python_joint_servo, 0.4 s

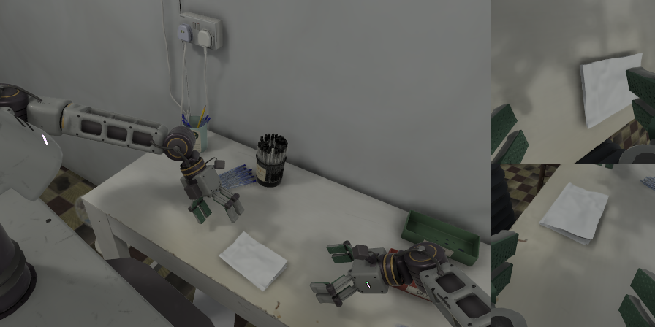R joints 95 57 -118 96 -30 57 -92, 524 -152 68, -19 77 -61, 98 20 -6, 112. L joints 85 65 -99 118 -80 51 -124, 493 143 67, 7 -53 -85, 16 -83 53, 110. Torso joints 313. Camera 30 -288 770, 61 47 -63, 63 -77 4
right.servo_j([1.660, 0.988, -2.054, 1.678, -0.523, 0.988, -1.597])
right.gripper.move(0.112)
left.servo_j([1.484, 1.137, -1.731, 2.060, -1.391, 0.898, -2.162])
left.gripper.move(0.110)
torso.move(0.313)

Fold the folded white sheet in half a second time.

left.servo_j([1.448, 1.147, -1.703, 2.019, -1.285, 0.908, -2.379])
